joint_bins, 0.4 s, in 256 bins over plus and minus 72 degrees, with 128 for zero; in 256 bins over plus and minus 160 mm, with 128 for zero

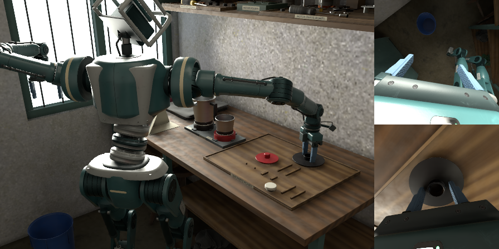R joints 40 86 -72 62 -76 61 37, 306 -677 34, 0 0 -100, -91 -41 0, 60. L joints 56 131 -56 129 111 -82 13, 196 476 285, -1 0 -100, 17 -99 0, 110. Torso joints 399. Base. Camera -1211 -536 779, 90 23 -38, 24 -97 -3

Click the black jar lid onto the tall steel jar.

128 128 128 128 128 128 128 46 128 128 128 128 128 128 128 255 128 128 128 128
